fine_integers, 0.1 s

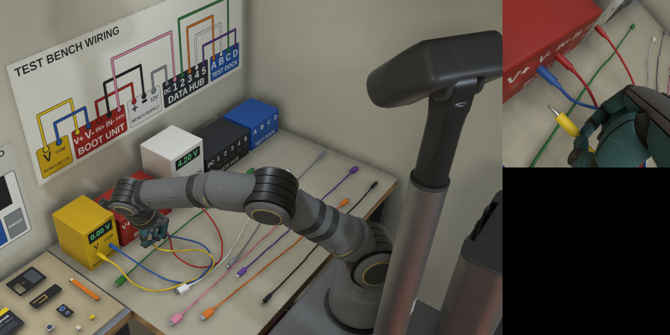R 516 167 47, 6 21 -98, 0 -98 -21, 0, tips 16 33 91, 16 44 92, 6 37 57. Base. Camera -225 784 995, 47 -64 -61, -80 -61 2
51628,16665,4697,-29325,133,-919,0,1566,3275,9108,1572,4421,9211,563,3665,5660,0,0,0

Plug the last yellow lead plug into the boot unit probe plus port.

54239,16618,3641,-29319,-247,-810,0,1766,4875,8008,1972,2921,8111,558,3664,5670,4,-6,1
